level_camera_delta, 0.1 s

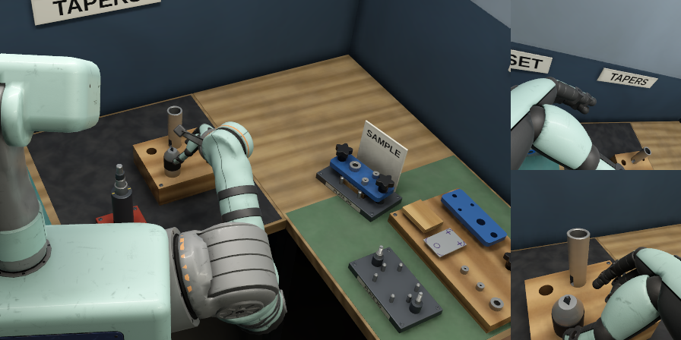R -76 931 1052, -61 77 19, 30 0 96, 35, tips 13 7 105, 13 72 106, 5 37 62. L -416 591 890, 85 40 33, 45 -23 -86, 81, tips 13 10 103, 18 -89 104, 3 -89 105. Camera 1900, 5 68 73, 100 -8 0

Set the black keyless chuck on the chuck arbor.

R487516504500500500499t500501500i500500500m500500500 L500500500500500500500
